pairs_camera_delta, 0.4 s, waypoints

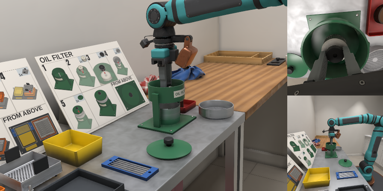R 76 -43 1075, 7 96 27, 46 -27 85, 32. Camera 401, -6 -96 -27

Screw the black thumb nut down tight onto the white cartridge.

position x=+0 y=+0 z=+0 rotation rx=+0.0 ry=+0.1 rz=+0.0 grip=+11
